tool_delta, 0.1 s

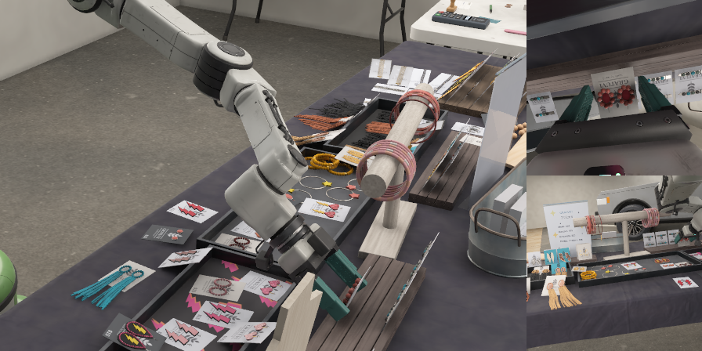R 181 771 1196, 72 62 -32, 41 0 91, 82. Camera 823, 2 43 90, 100 -6 0

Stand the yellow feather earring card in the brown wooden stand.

R499501501500500500500
